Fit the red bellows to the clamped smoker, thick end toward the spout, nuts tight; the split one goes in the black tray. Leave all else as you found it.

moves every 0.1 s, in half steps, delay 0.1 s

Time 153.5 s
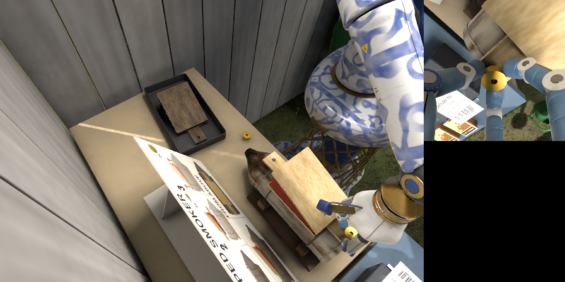C557 R567643287500600500561500579022t500481646i516509647m483510647e550547360

hold
R500498500500524500500m519488489
R500496500500570500500
R500496500500600500500
R500496500500608500500t500517492i480490488m521486487
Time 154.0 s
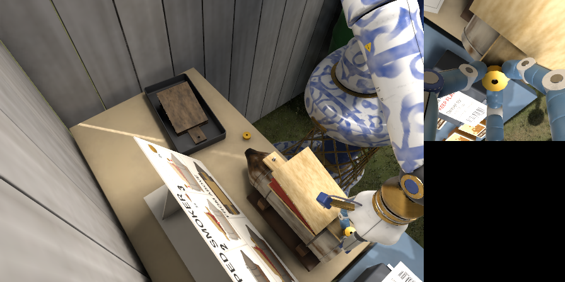C557 R567643287500600500579500562019t500483646i516508646m484510646e553545360

R500496500498610501500t500519490i477488485m523485484e529478497
R502496499498610501500t500521489i475487483m525483482
R500496500499610498500
R500498500499610498500
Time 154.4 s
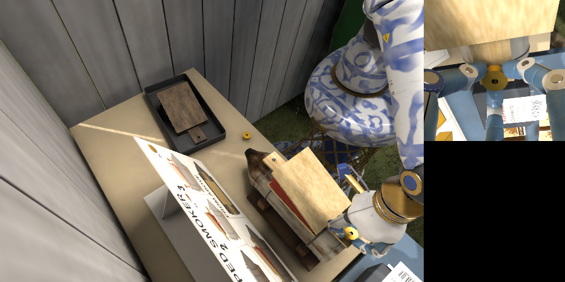C557 R567643287500600500599500483019t500483646i516508646m485509646e560540358

R501496497500610500500
R501496497500610500500
R499498498500610500500
R499496498499610498500
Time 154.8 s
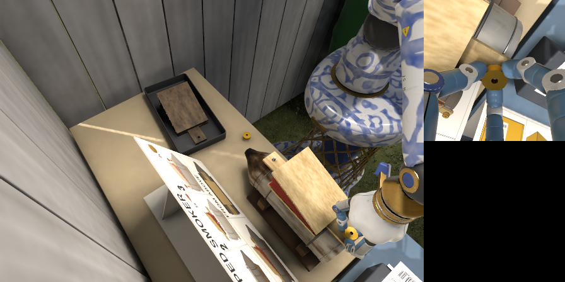C557 R567643287500600500553500415019t500483646i516508646m485509646e567536357

R499496498499610498500
R499498498500610500500m524483483
R499498498500610500500
R499496498500610500500
